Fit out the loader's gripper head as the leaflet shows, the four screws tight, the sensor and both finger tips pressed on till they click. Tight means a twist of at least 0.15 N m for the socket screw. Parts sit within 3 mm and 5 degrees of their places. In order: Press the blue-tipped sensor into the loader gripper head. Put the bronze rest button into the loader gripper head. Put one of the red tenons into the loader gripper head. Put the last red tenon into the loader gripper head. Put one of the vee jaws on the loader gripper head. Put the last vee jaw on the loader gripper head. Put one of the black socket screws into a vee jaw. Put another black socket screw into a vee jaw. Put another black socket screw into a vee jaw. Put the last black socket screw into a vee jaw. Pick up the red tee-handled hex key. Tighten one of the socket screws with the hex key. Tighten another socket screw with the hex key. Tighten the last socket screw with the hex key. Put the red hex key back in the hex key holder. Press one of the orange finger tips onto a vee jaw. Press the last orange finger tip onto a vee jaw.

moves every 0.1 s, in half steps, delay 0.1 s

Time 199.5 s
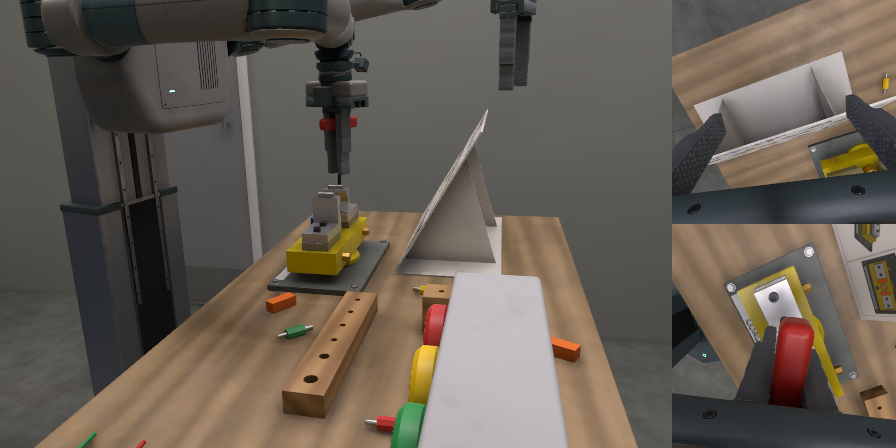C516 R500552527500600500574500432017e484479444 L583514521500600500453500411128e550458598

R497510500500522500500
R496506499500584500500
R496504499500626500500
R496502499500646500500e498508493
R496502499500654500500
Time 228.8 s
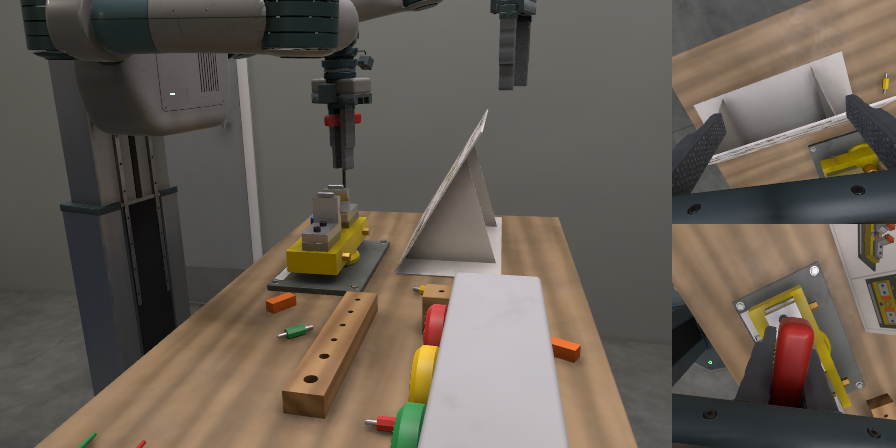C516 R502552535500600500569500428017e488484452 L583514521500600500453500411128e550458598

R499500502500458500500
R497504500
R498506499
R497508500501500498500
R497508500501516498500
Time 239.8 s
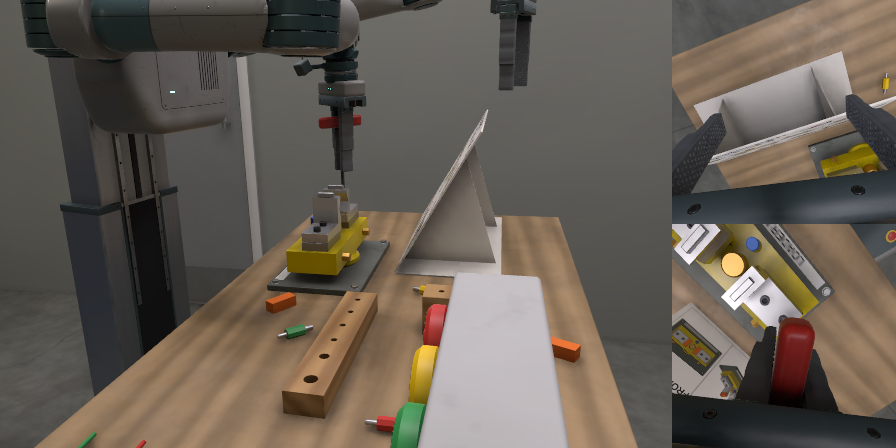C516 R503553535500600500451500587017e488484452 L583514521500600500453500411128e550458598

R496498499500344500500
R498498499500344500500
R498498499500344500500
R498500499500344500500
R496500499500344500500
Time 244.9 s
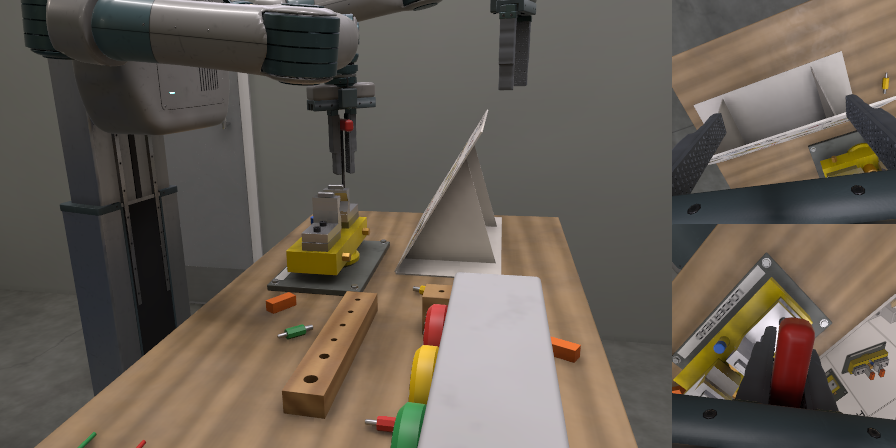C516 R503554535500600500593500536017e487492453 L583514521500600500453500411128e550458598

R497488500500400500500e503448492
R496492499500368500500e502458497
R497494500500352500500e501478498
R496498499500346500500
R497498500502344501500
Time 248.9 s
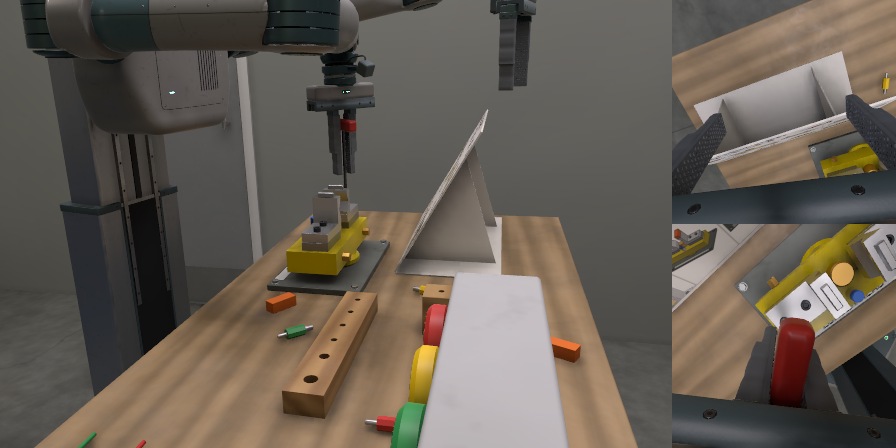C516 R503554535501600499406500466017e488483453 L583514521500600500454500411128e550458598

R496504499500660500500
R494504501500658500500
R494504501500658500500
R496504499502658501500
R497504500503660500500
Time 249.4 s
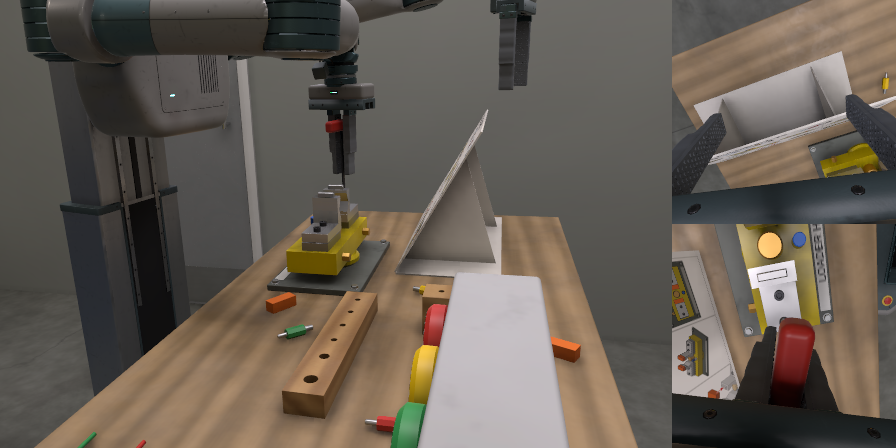C516 R503554535500600499432501573017e488486453 L583514521500600500453500411128e550458598

R497504500503660500500
R497504500500660500500
R497504500500658500500
R497504500500658500500
R497504500500660500500
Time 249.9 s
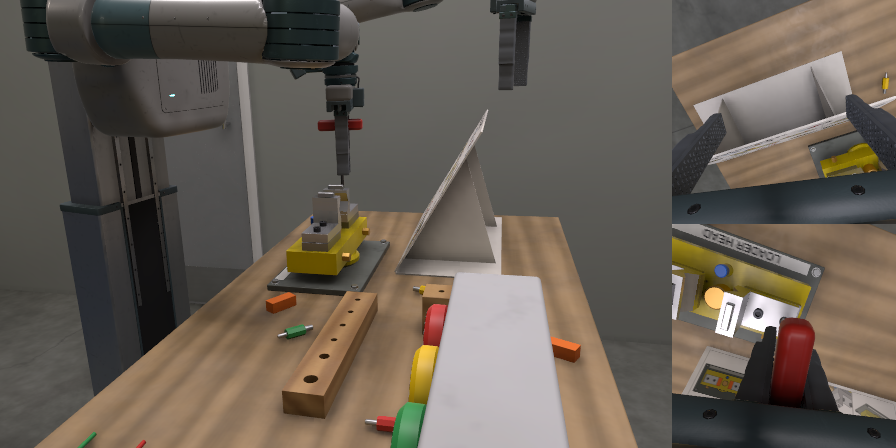C516 R503554535500600500521500598017e488488452 L583514520500600500453500411128e550459598

R497504500501660498500
R497504500501630498500
R497504500501584498500
hold
hold
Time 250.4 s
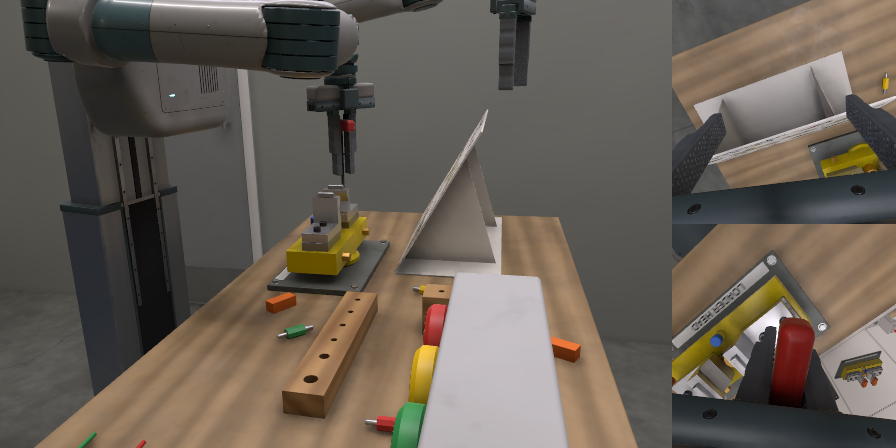C516 R503554535500600500591500542017e487491452 L583514520500600500453500411128e550459598

hold
hold
R497504500502500501500
R497498500502494501500
R497490500500480500500
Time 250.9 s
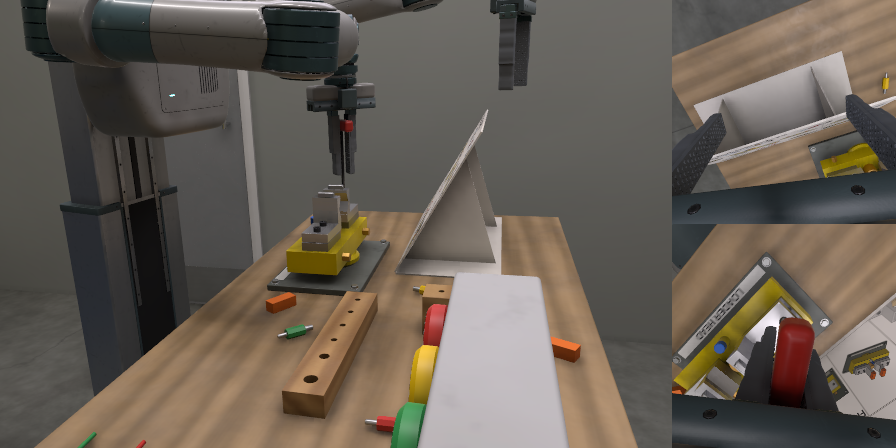C516 R503554535500600500594500535017e487491452 L583514521500600500453500411128e550459598

R497488500500440500500
R496488499500398500500
R496492499500364500500
R496496499501350498500
R498498499501344498500
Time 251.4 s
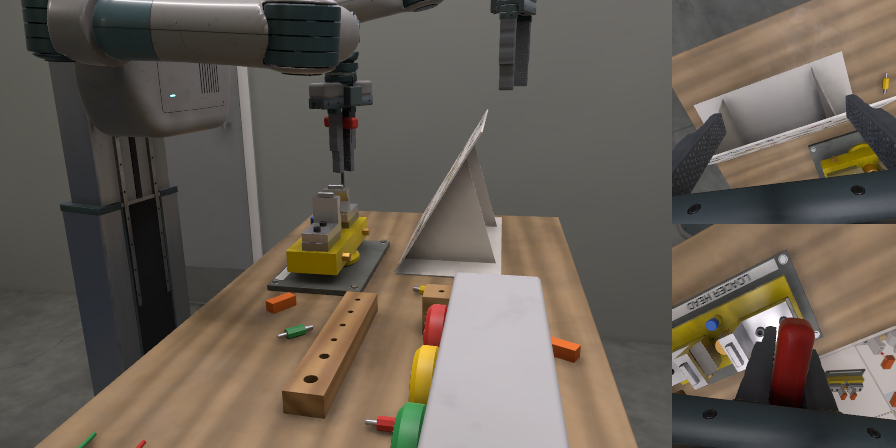C516 R502553535500600500561501579017e488489453 L583514521500600500453500411128e550458598

R498498499500342500500
R498498499500342500500
R497498500500342500500
R496498499502342501500
R496498499502342501500
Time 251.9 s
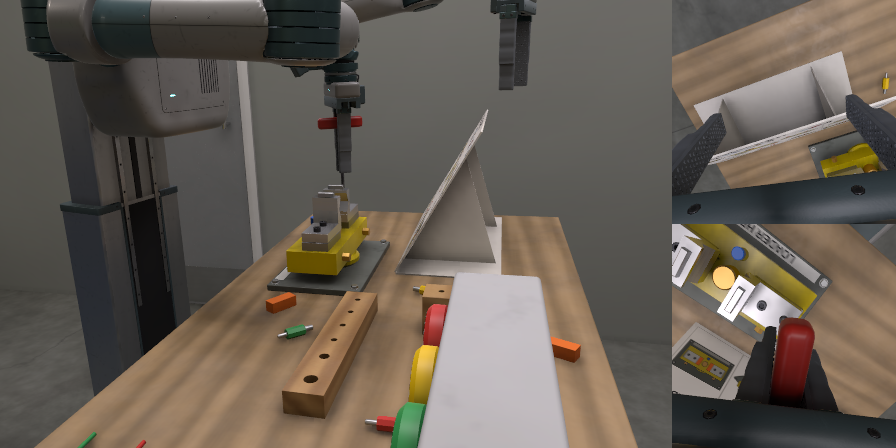C516 R503553535500600500461500592017e488486452 L583514521500600500453500411128e550458598

R496498499500342500500
R496498499500342500500
R497498500500342500500
R497498500500342500500
R498498499500342500500
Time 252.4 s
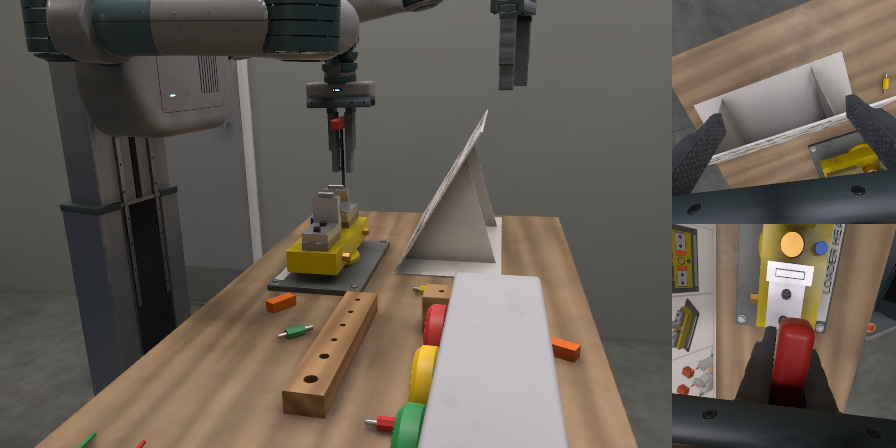C516 R502553535500600500400500509017e488485452 L583514521500600500453500411128e550458598

R497498498500342500500
R497498498500342500500
R497498498500340500500e498488493
R498500499500340500500
R498500499500348500500
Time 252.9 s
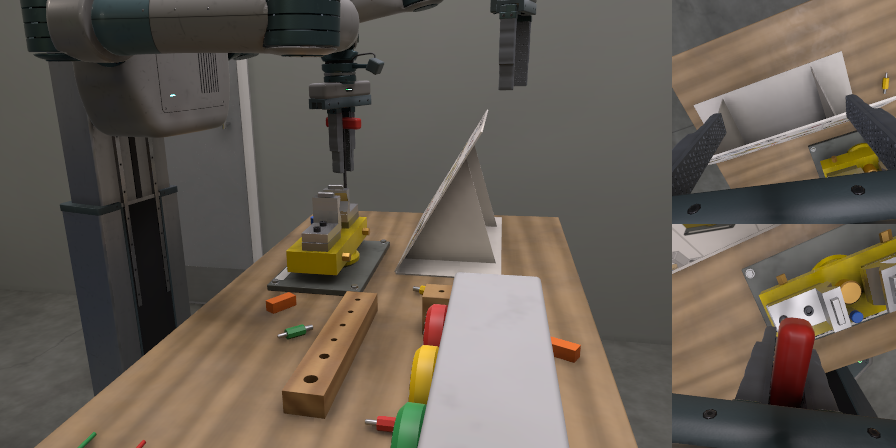C516 R502553535500600500435500424017e488483452 L583514521500600500453500411128e550458598

R497502500500390500500
R497502500
R498504499500478500500
R498506499500508500500
R498506499500550500500
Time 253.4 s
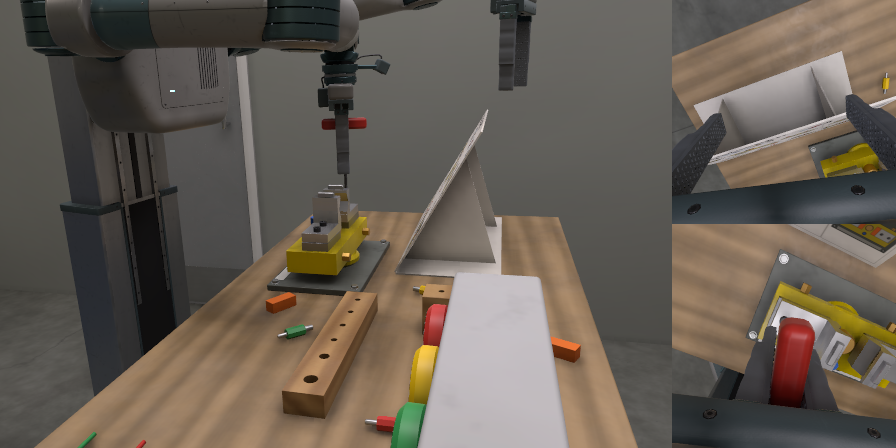C516 R503554535500600500499500400017e488482452 L583514521500600500453500411128e550458598

R498504499500590500500
R497504500500620500500
R497504500500636500500
R497504500500642500500
R497504500500644500500
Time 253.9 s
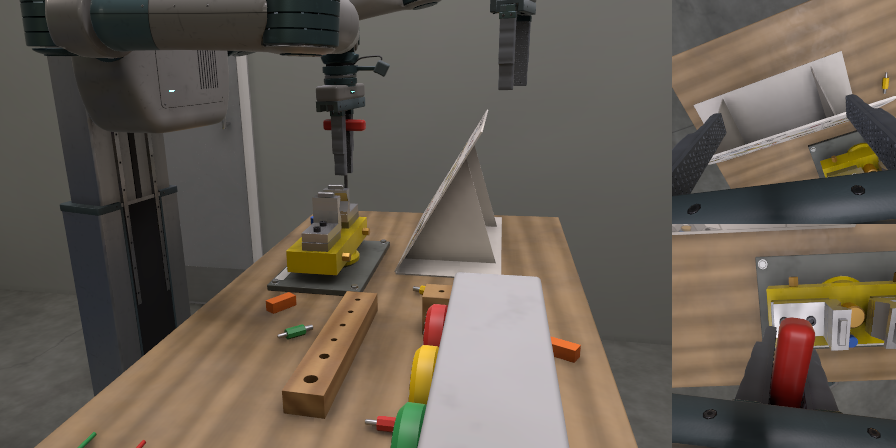C516 R503554535500600499447500415017e488484452 L583514521500600500453500411128e550457598

R497504500501644498500
R497504500501644498500
R496504499501644498500
R497504500502644501500e498514496
R497504500502644501500
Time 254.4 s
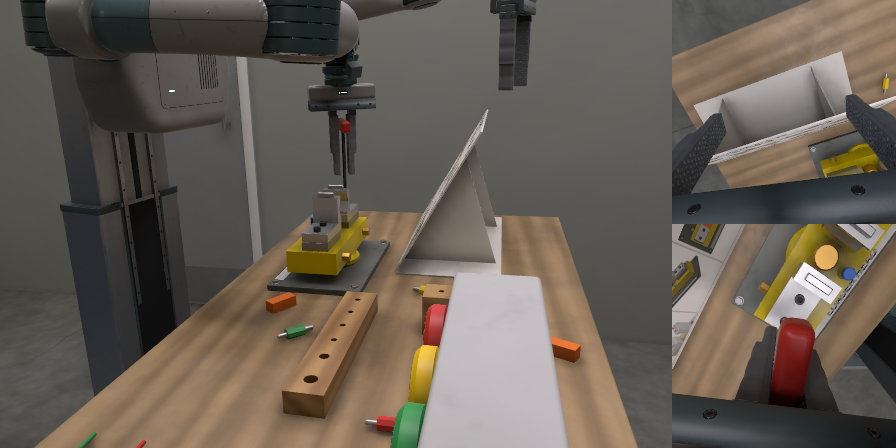C516 R503555535500600499400500505017e488487453 L583514521500600500453500411128e550458598

R497504500502644501500
R497504500501646498500
R497504500501638498500
R497504500501602498500
R496504499500560500500
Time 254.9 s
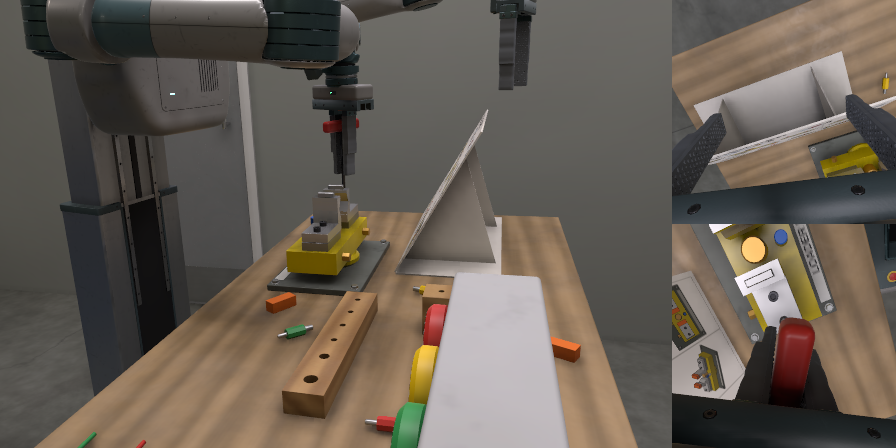C516 R503555535500600500439500580017e488488453 L583514521500600500453500411128e550458598

hold
hold
hold
hold
R496504499500548500500
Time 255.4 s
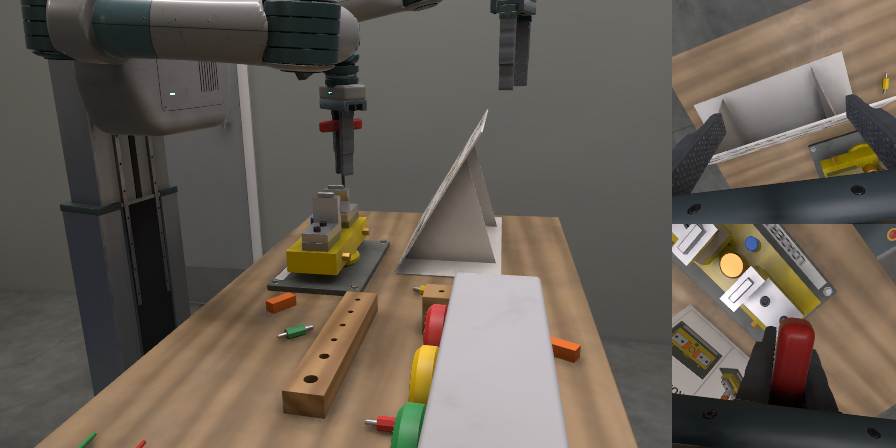C516 R503555535500600500462500592017e488489453 L583514521500600500453500411128e550458598

R494504501500586500500
R494504501500586500500
hold
R494504501502526501500
hold
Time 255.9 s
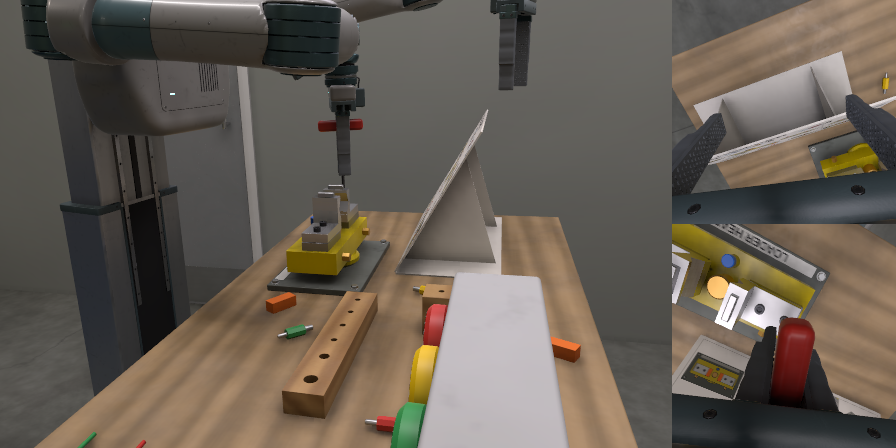C516 R503555535500600499499501600017e488490453 L583514520500600500453500411128e550458598

hold
hold
R496504502502546501500
R496504502502586501500
R496504502502586501500
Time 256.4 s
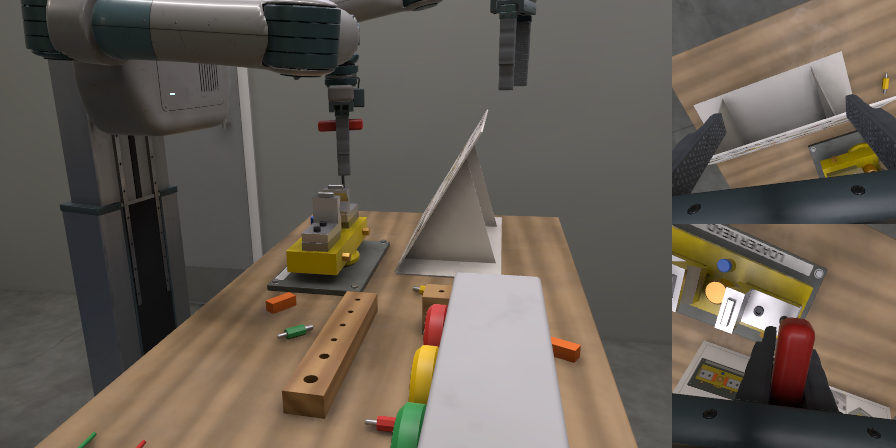C516 R503555535500600499513501599017e488491453 L583514521500600500453500411128e550458598

hold
R494504501
hold
hold
hold
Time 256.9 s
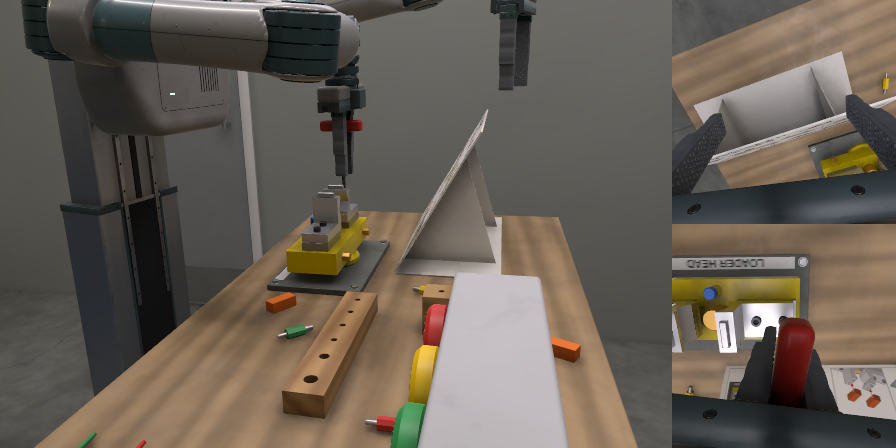C516 R503555535500600500543500590017e487492453 L583514521500600500453500411128e550458598

R494500501502548501500
R494500501502586501500
R496500502502586501500
R497498500500556500500
R497498500
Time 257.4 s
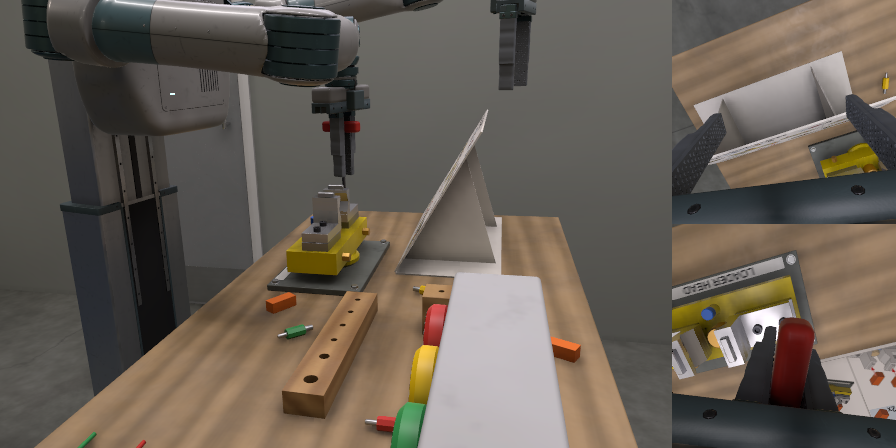C516 R503555535500600500571500570017e487493453 L583514520500600500453500411128e550458598

hold
hold
hold
R497498500500520500500
R497498500500536500500
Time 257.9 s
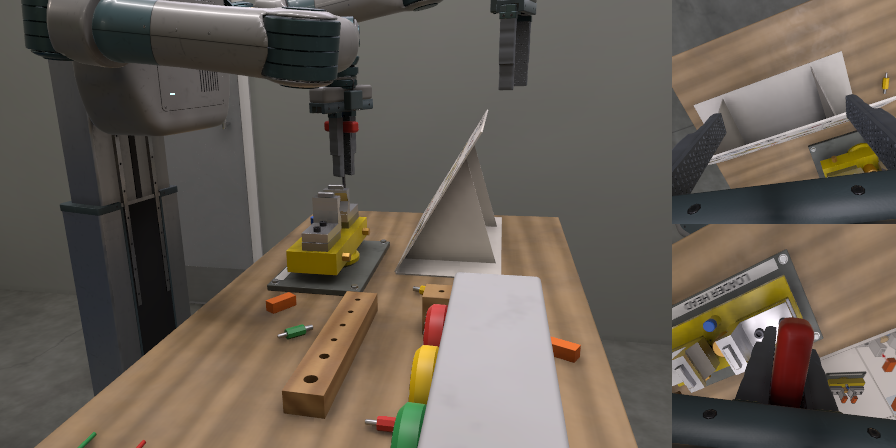C516 R503555535500600500576500566017e487494453 L583514521500600500453500411128e550458598

R497498500500534500500
R497498500500524500500
hold
hold
hold
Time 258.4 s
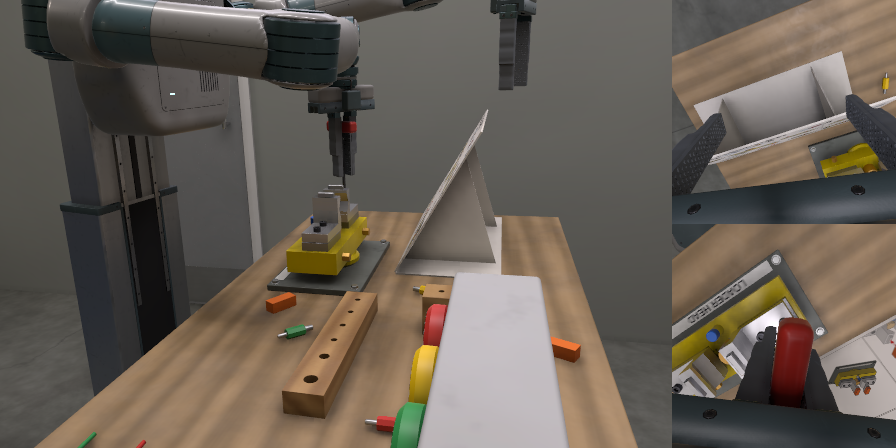C516 R503555535500600500584500554017e487494453 L583514521500600500453500411128e550458598

hold
R497496500500496500500
R497492500501488498500
R498484499501484498500
R502476494501482498500
R512472477500474500500
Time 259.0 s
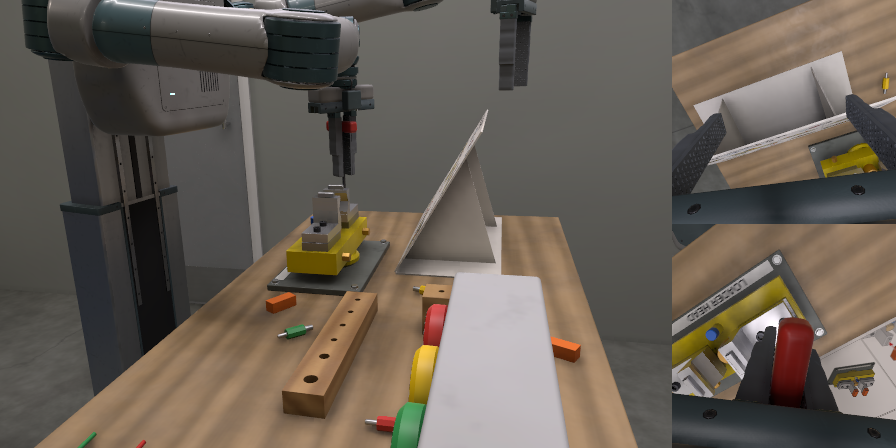C516 R503554535500600500582500558017e487493453 L583514521500600500453500411128e550458598

R525478456500462500500
R544482428500446500500
R557486405500434500500
R565488387500424500500
R567492375500420500500
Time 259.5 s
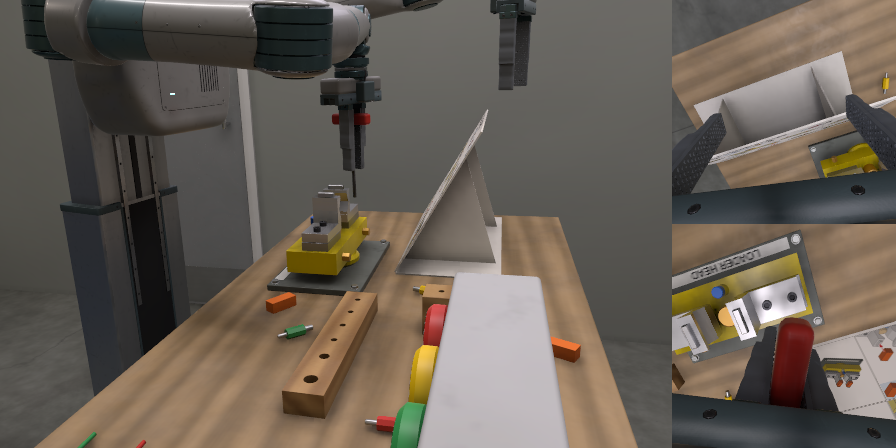C516 R509551526500600500564500577017e484490446 L583514521500600500453500411128e550458598

R565494371500416500500
R560498367501416498500
R557498365500416497500
R551500363500416497500
R546502362500416497500
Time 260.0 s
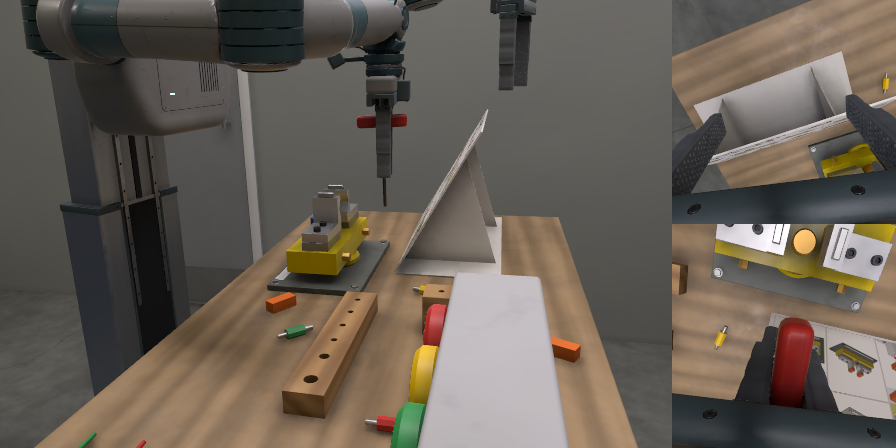C516 R522550502499600501514500599017e476487431 L583514521500600500453500411128e550458598

R542504361498416499500
R536506362498416499500
R533508362498414499500
R527512365498414499500
R521516368500416500500
